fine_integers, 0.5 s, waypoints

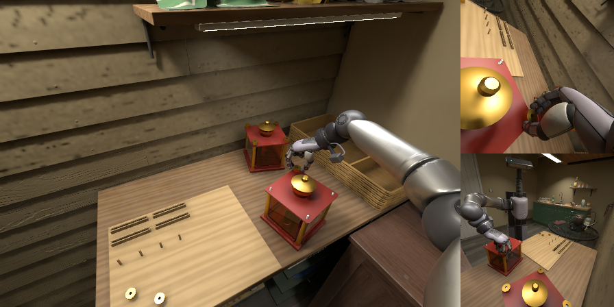R 626 -227 158, -1 0 -100, 56 83 -1, 23, tips 13 21 104, 20 57 105, 5 57 105, -8 34 55. Base. Camera 139 -4 594, 79 -2 -61, -2 -100 0
62559,-22720,15849,-9223,-29951,78,2327,1320,2100,10436,1997,5680,10548,480,5694,10529,-821,3399,5507,0,0,0

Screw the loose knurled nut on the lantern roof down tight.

62534,-22661,15801,-16029,-26945,172,377,1300,2618,10304,2006,5022,10514,533,5204,10414,-819,3399,5518,-1,-11,-1
